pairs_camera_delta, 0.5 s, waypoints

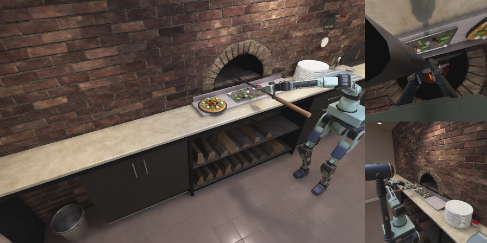R 698 -289 1797, -32 -7 95, -92 28 -29, 21. Base. Camera 1030, -5 -80 -60

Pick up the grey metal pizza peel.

position x=-29 y=-8 z=+88 rotation rx=+4.4 ry=-1.6 rz=+1.7 grip=-21 | base forward=+0 left=+0 turn_left=+0.0
